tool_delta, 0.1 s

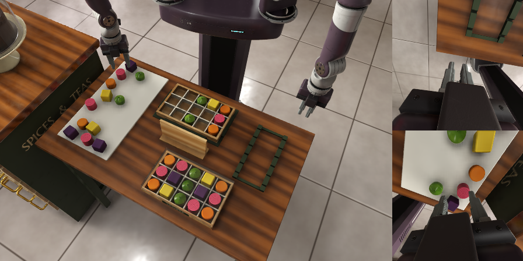R -298 842 828, 1 100 0, -99 1 -14, 49. L 380 826 588, 0 100 -1, -88 0 48, 16. Base. Camera 939, 0 85 52, 100 0 0

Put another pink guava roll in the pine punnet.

R485513517498499503500 L500500500500500500500 B500500500
